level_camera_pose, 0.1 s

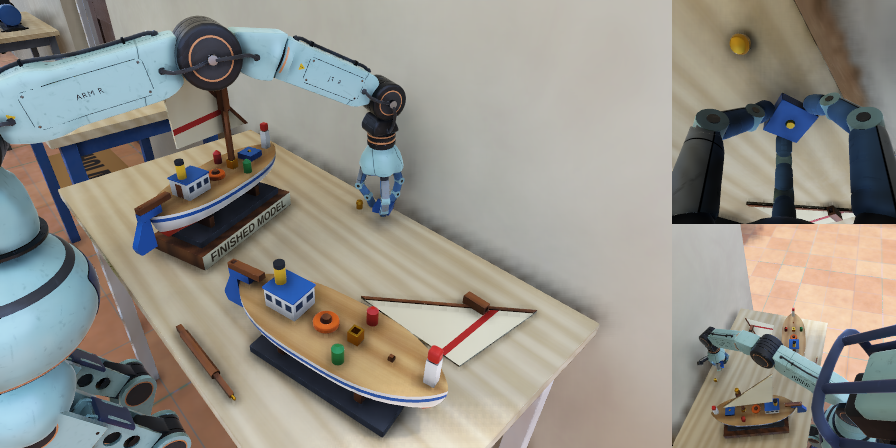R 97 565 905, 4 100 2, 91 -3 -41, 36, tips 0 -19 146, 26 15 147, -25 15 147. Base. Camera 614, -1 57 82, 100 1 0
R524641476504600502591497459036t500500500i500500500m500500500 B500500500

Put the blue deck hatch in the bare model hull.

R527632468515599505593488466021t500507498i488495496m512494496
